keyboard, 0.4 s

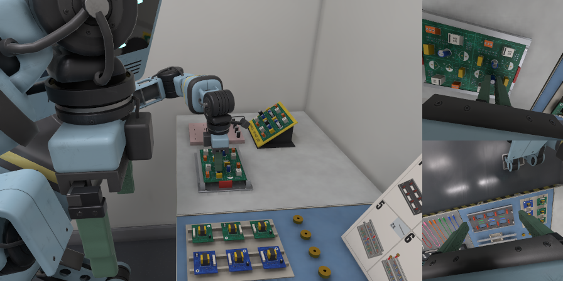R -99 224 250, 0 100 0, -10 0 100, 110. L 25 518 816, 1 100 0, 10 0 -100, 11. Base. Camera 570, 0 47 88, 100 -1 0

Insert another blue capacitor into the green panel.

L> a2 f4 s2 x5
